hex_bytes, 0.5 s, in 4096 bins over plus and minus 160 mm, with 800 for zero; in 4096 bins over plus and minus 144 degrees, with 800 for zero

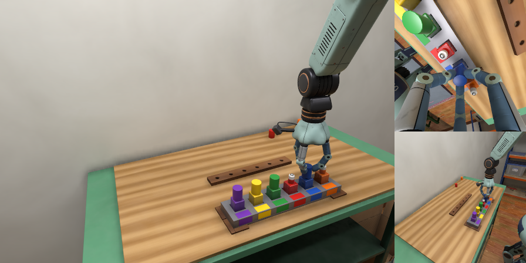R 296 418 623, 1 100 -1, 70 0 72, 20, tips 0 -18 145, 15 8 145, -17 9 145. Base. Camera 1376, -3 42 91, 100 6 0

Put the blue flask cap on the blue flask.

7F9825804806806B4CF6A800800800800800800800800800800800800
